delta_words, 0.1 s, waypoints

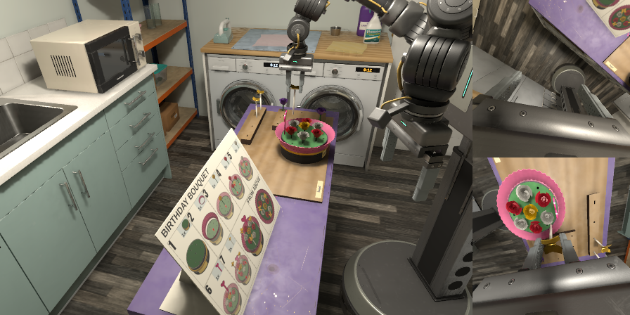R 190 495 1146, -1 100 0, -96 -1 28, 33. L 293 391 501, 0 100 0, -11 0 99, 110. Camera 739, -2 57 82, 100 4 0

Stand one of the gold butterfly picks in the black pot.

R right 29 up 12 near 22 tipaway 0 close 5 L right 0 ccw 1
